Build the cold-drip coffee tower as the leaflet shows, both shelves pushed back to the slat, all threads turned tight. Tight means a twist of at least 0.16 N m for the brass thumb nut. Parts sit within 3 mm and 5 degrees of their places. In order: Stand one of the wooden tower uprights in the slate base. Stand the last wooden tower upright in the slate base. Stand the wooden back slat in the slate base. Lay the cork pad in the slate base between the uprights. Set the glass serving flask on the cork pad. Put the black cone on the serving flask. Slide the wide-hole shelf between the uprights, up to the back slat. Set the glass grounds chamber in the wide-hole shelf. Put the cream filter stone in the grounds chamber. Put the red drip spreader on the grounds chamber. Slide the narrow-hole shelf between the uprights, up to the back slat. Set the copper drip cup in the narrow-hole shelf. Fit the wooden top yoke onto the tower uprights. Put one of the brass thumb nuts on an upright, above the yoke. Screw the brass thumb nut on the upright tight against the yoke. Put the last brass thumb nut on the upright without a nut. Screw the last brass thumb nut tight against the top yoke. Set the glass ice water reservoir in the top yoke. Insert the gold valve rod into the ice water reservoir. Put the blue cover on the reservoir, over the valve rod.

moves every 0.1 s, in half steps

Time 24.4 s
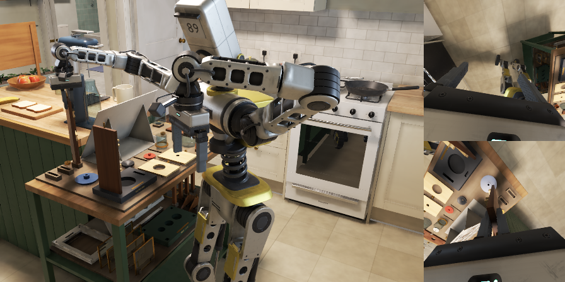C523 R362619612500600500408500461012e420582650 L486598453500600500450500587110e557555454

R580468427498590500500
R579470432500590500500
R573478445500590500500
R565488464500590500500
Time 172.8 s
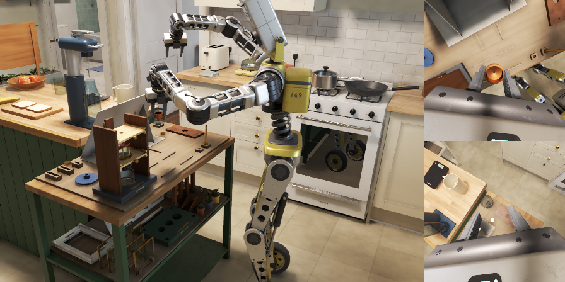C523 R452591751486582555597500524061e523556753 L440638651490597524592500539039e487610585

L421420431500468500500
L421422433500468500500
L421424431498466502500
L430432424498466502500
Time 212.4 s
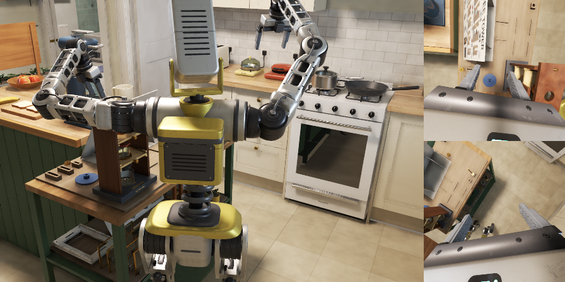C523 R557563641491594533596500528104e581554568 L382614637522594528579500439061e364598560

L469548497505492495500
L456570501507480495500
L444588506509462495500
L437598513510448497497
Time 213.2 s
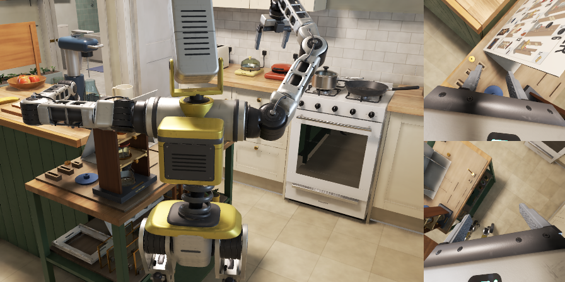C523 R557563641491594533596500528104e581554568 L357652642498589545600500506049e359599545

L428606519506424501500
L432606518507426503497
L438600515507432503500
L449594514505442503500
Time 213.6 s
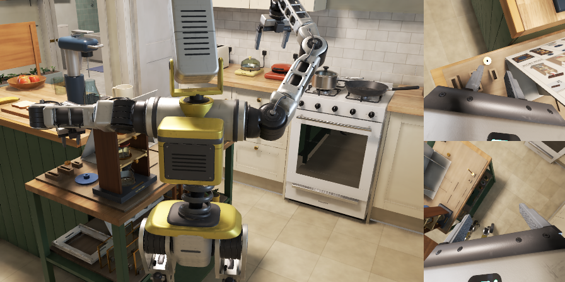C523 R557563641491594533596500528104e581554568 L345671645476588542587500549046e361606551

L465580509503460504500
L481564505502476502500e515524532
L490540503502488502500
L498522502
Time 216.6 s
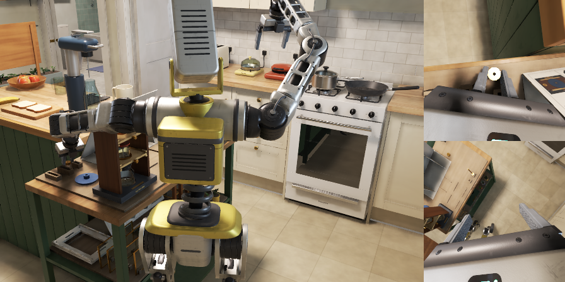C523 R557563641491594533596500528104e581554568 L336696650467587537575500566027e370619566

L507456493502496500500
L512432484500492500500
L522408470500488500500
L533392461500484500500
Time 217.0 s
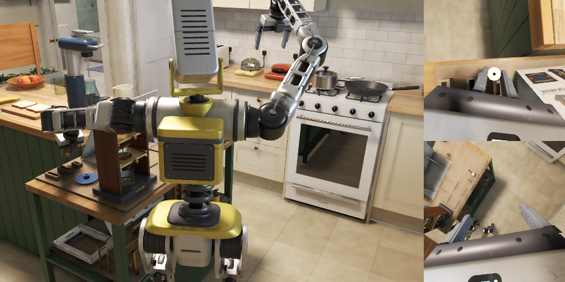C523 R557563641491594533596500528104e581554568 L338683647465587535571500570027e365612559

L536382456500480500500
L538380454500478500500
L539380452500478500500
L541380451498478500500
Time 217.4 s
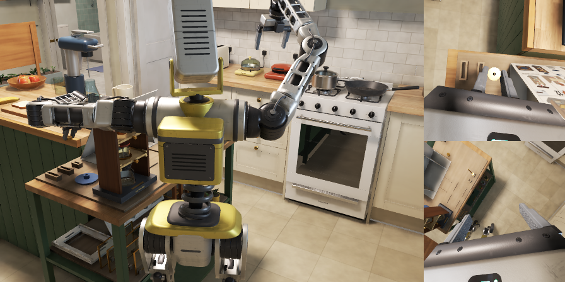C523 R557563641491594533596500528104e581554568 L346658637460586531560499580027e360602549

L541380451498478498500
L543382453498480498500
L557394459500486500500
L576410464500494500500
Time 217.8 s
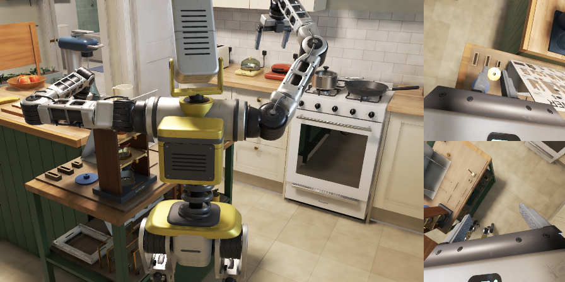C523 R557563641491594533596500528104e581554568 L354636628457587525549500587027e360598546

L599432473498504500500
L612448479498512500500
L601464487498514500500
L581476490500512498500e510500541
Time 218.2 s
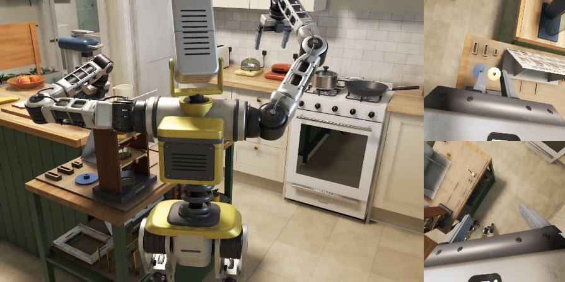C523 R557563641491594533596500528104e581554568 L377621623457586527554500584027e361600553

L571480491500510498500e512492537
Re500498500 L571480491500510500500e513476532
L576480493498510500500e515462532
L578476492500512498500e519452534
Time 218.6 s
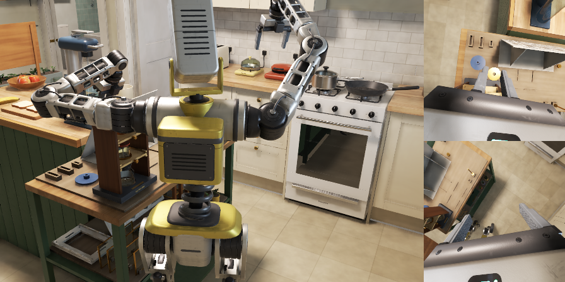C523 R557563641491594533596500528104e581554568 L393617621459586530559500580027e364595560

L581476490500512498500e521450535
L595474488500514500500e531446546
L607472486500516500500e543440554
L597482487500514500500e541444546
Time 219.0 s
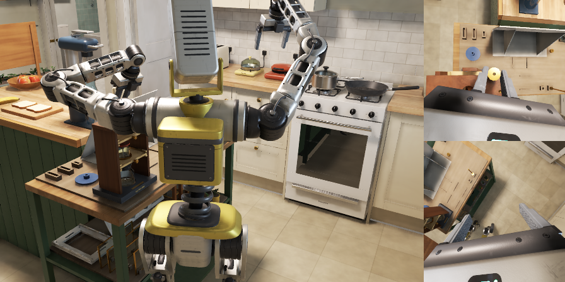C523 R557563641491594533596500528104e581554568 L413612618463586534567500574027e370584570

L571498491500510500500e535454531
L540514496e516474514
L516520498500502498500e504490501
L504516499e499494496
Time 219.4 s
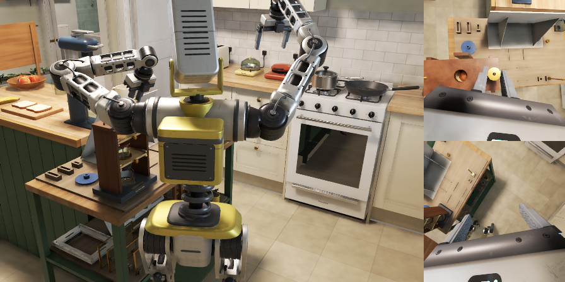C523 R557563641491594533596500528104e581554568 L423613617464586536570500571027e375577574

L500510500e499492494
Le499494496
hold
hold
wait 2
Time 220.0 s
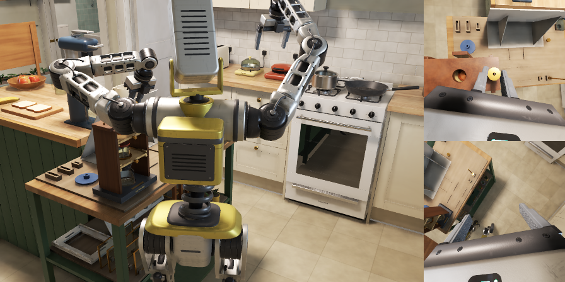C523 R557563641491594533596500528104e581554568 L423615617465586536571500571027e375576573

L500502500
L500506500
L500510500e500498498
L500512500e499496496
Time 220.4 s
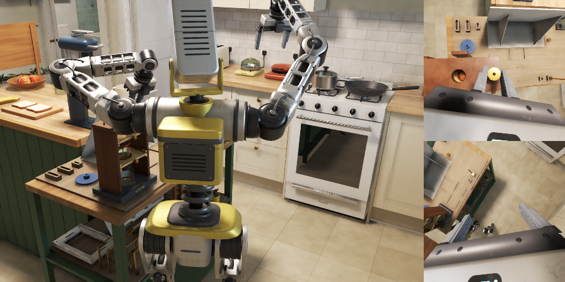C523 R557563641491594533596500528104e581554568 L423616617465586536571500571027e375576573

L500512500e500498498
L500510500e500498498
L500510500e500498498
L500512500
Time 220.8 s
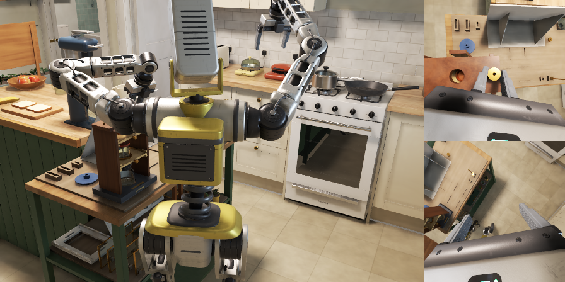C523 R557563641491594533596500528104e581554568 L423618617465586536571500571027e375576572

L500512500
L500512500
hold
hold
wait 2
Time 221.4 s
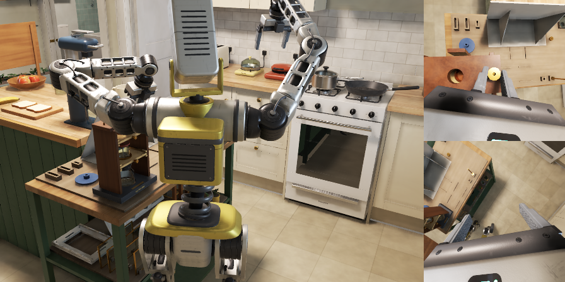C523 R557563641491594533596500528104e581554568 L423620617465586536571500571027e375576572

L500502500500500500512
hold
hold
hold
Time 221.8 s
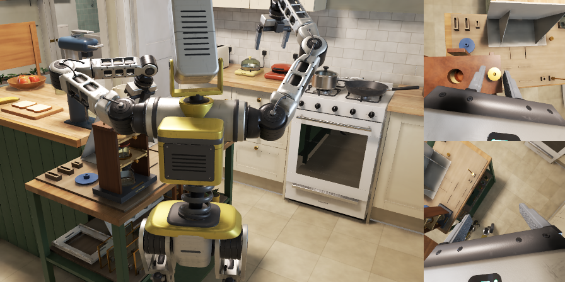C523 R557563641491594533596500528104e581554568 L423621617465586536571500571039e375576573

L500502500493490491500
L500506498477460469500
L502506498466436450500
L504506497466428438500
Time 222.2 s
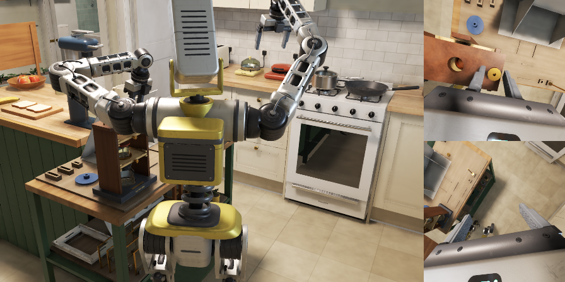C523 R557563641491594533596500528104e581554568 L423622617481598511544499590039e374578573

L504504497476438445479
L502502498487468468500
L502500498495512491500
L502500500500564500500e500496498
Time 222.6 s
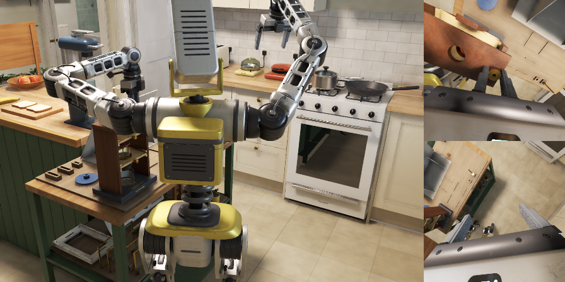C523 R557563641491594533596500528104e581554568 L423622616500600500529500596026e371582569

L502500500500602500500
L500500500500616500500
L500500500500616500500
L502500500500616500500
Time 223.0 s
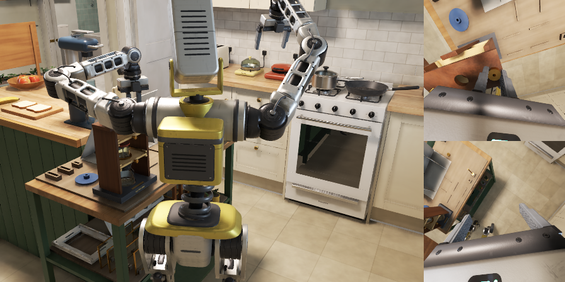C523 R557563641491594533596500528104e581554568 L423622616500600500588500547025e371583570

L500500500500616500500e500500500
L500500500500616500500
L500500500500616500500
L500500500500616500500
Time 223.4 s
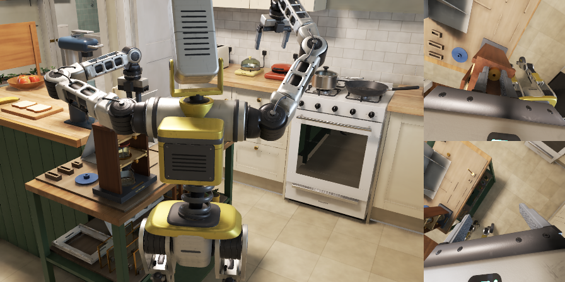C523 R557563641491594533596500528104e581554568 L424622616500600500594500465025e371584570

L500500500500616500500e500500500
L500500500500616500500
L500500500500616498500
L500500500500616498500
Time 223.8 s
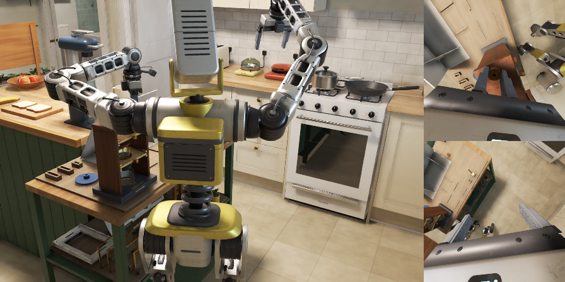C523 R557563641491594533596500528104e581554568 L424622616500600500526500403025e371585571

L498500500500616500500
L498500500500616500500e500500500
L500500500500616500500
L500500500500616500500
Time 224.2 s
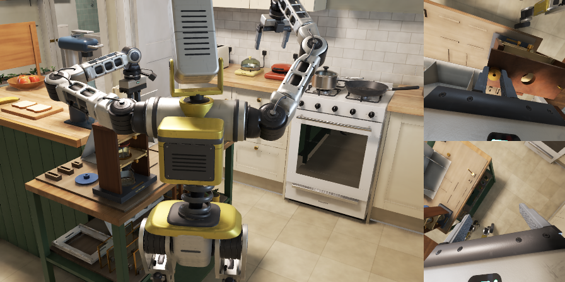C523 R557563641491594533596500528104e581554568 L424622616500600500444500417025e371586571

L500500500500616500500
L498500500500616500500
L500500500500616500500e500500500
L500500500500616500500
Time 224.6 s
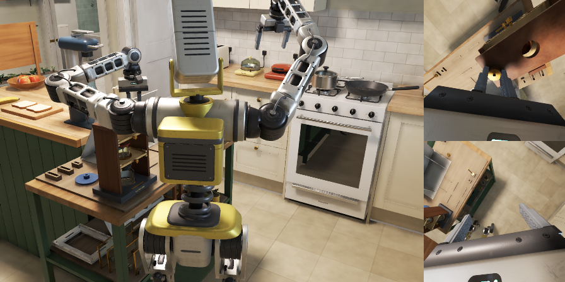C523 R557563641491594533596500528104e581554568 L424622616500600500401500487025e371587571

L500500500500616500500
L500500500500616500500
L500500500500600500500
L500500500500556500500e500500500
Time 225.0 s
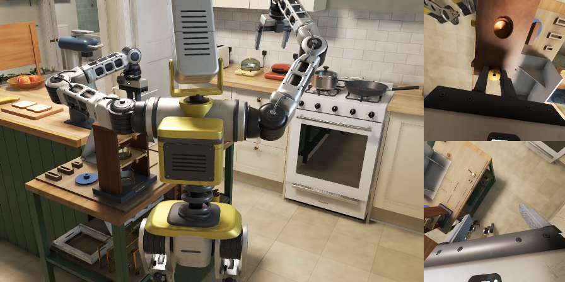C523 R557563641491594533596500528104e581554568 L424622616500600500419500558025e371588572

hold
L500500500500502500500
hold
hold
L500500500500496500511
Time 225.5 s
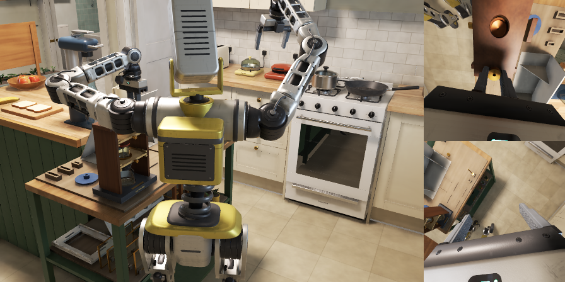C523 R557563641491594533596500528104e581554568 L424622616500600500420500560025e371588572

L500500500500488500500
L500500500500452500500
L500500500500416500500
L500498500500394500500e499490496
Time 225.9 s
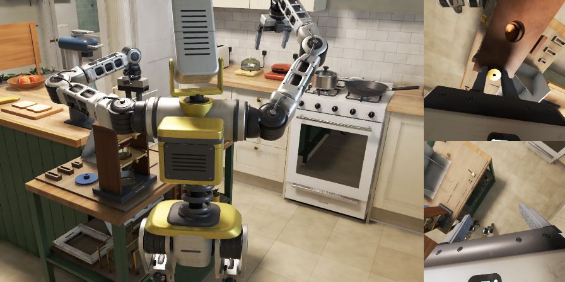C523 R557563641491594533596500528104e581554568 L424622616500600500402500522037e371588572

L500498500500388500500
L500500500500386500500
L500502500500388500500
L500500500500388500500e499490496
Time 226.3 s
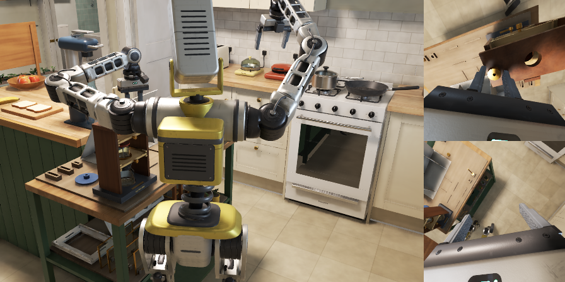C523 R557563641491594533596500528104e581554568 L424622616500600500418500443036e371587571

L500498498500386500500
L500498498500386500500
L500500500500386500500
L500500502500386500500
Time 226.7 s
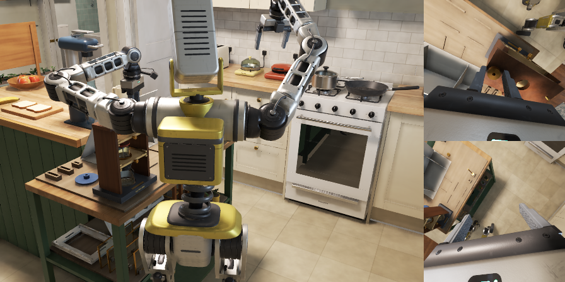C523 R557563641491594533596500528104e581554568 L424622616500600500477500403036e371586571

L500500500498388500500e502492500
L500500500498388500500
L502500500500386500500
L502500500500386500500
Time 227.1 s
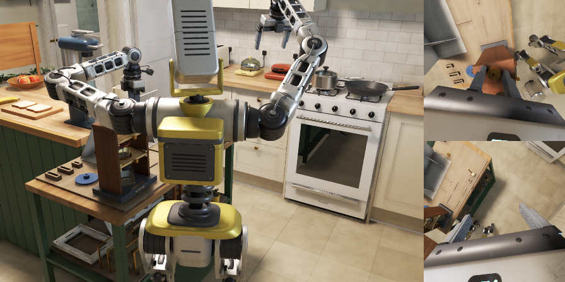C523 R557563641491594533596500528104e581554568 L424622616500600500565500424036e371585570

L500500500500386500500e500494498
L500500500500386500500
L500500500500388500500
L500500500500388500500e502492498
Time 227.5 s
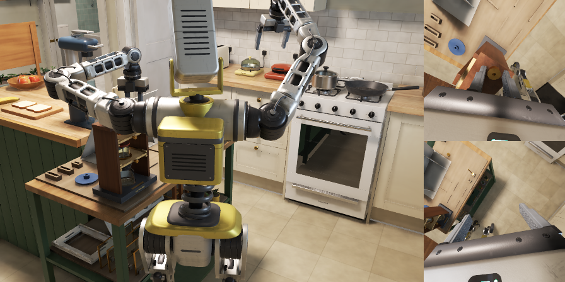C523 R557563641491594533596500528104e581554568 L424622616500600500599500486036e371584570

L500500500500386500500
L500498500500386500500
L500500500500386500500
L500500500500386500500e499490496
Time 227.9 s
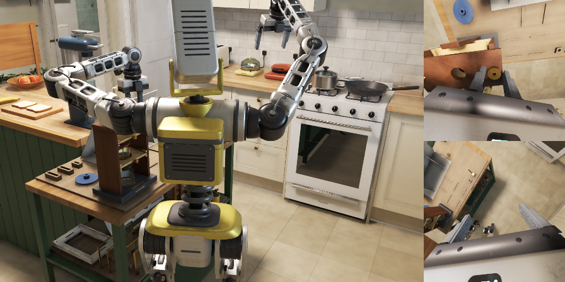C523 R557563641491594533596500528104e581554568 L424622616500600500570500571036e371583570

L500500500500388500500
L500498500500388500500
L500500500500394500482
L500500500500434500500
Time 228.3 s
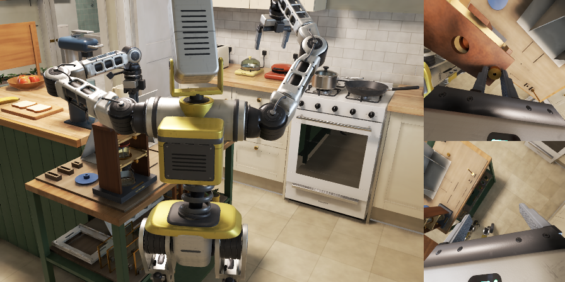C523 R557563641491594533596500528104e581554568 L424622616500600500507500600028e371581569

L500500500500488500500
L500500500500548500500e500498498
L500500500500592500500
L500500500500612500500
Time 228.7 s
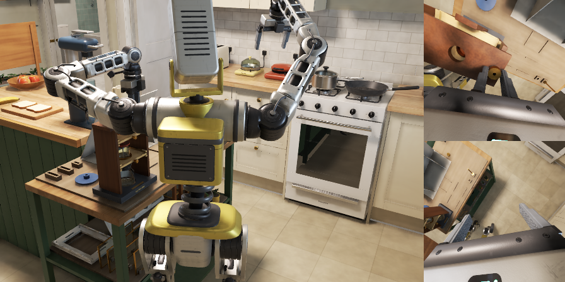C523 R557563641491594533596500528104e581555568 L424622616500600500541500591027e371581569

L500500500500616500500
L500500500500616500500e500502502
L500500500500616500500
L500500500500616500500
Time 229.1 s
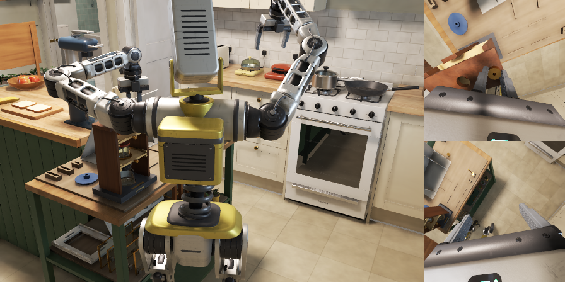C523 R557563641491594533596500528104e581554568 L424622616500600500596500530027e371583570

L500500500500616500500
L500500500500616500500e500502500
L500500500500616500500
L500500500500616500500
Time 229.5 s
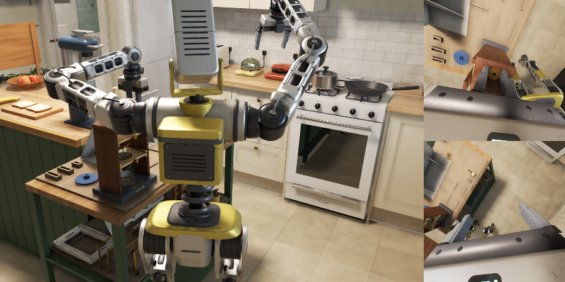C523 R557563641491594533596500528104e581554568 L424622616500600500590501457027e371584570

L500500500498616500500
L500500500498616500500e500502502
L502500500500616500500
L502500500500616500500
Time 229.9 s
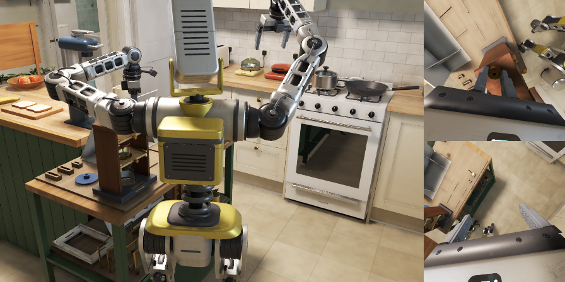C523 R557563641491594533596500528104e581554568 L424622616499600500518500402027e371585571

L500500500500616500500e500506502
L500500500500616500500
L500500500500616500500
L502500500500618500500e500500500
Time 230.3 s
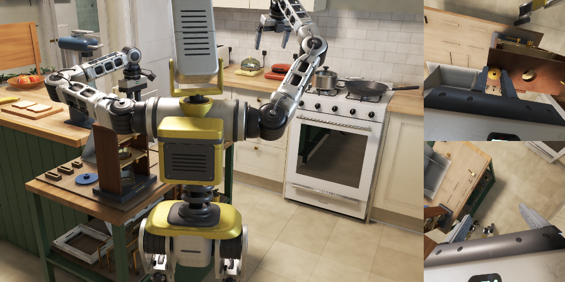C523 R557563641491594533596500528104e581554568 L423622616500600501446500416027e371587571

L502500500500616500500
L502500498500616500500
L500500498498616500500
L500500500498616500500e500502502
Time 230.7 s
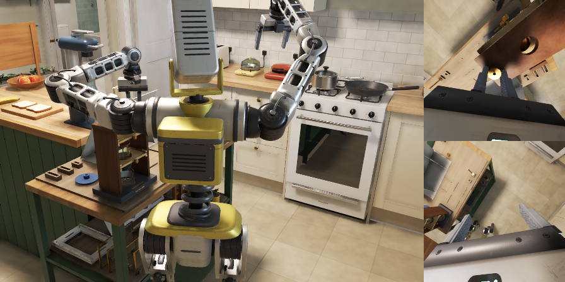C523 R557563641491594533596500528104e581554568 L424622616500600501401500485027e371587571

L500500500500608500500
L500500500500570500500
hold
L500500500500504500500
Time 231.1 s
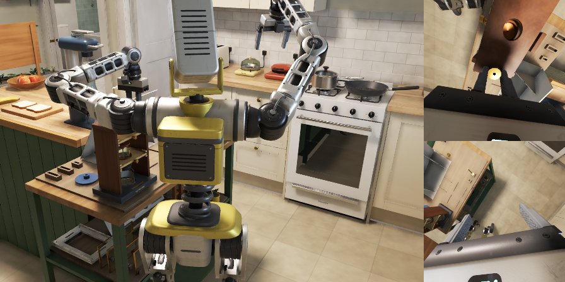C523 R557563641491594533596500528104e581554568 L424622616500600500407500536027e371588572

hold
L500500500500500500510
L500500500500498500509
L500500500500488500500
L500500500500450500500
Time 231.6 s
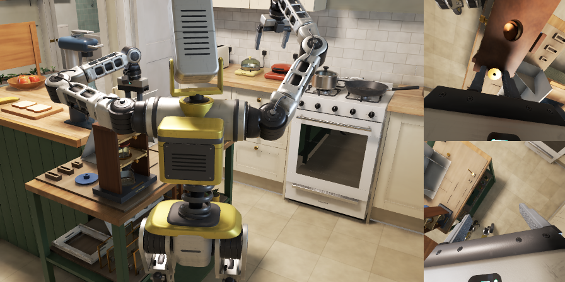C523 R557563641491594533596500528104e581554568 L424622616500600500406500533036e371588572

L500500498500412500500
L500500498500392500500e499492496
L500500500500386500500
L500500500500384500500
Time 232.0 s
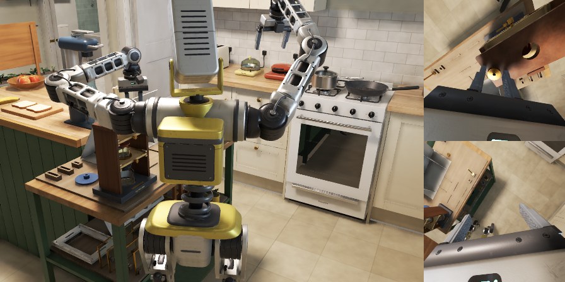C523 R557563641491594533596500528104e581554568 L424622616500600500404500472036e371587571

L500500500500384500500
L500500500500384500500e500494498
L500500500500384500500
L500500500500384500500
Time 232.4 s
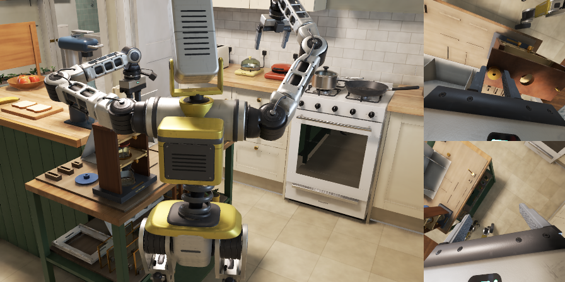C523 R557563641491594533596500528104e581554568 L423622616500600500458500409036e371586571

L500502500500382500500e499490496
L500500500500382500500
L500498498500384500500
L502500500500384500500
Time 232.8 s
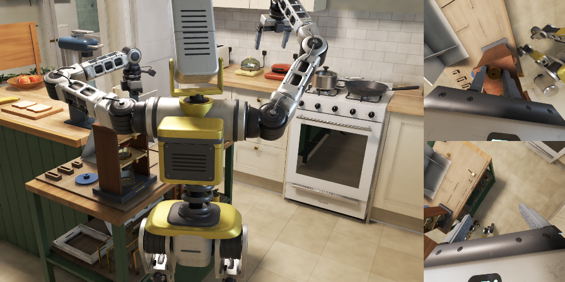C523 R557563641491594533596500528104e581554568 L424622616500600500550500413036e371585570

L502500500500384500500
L500500500500384500500e499492496
L500500500500384500500
L500500500500384500500
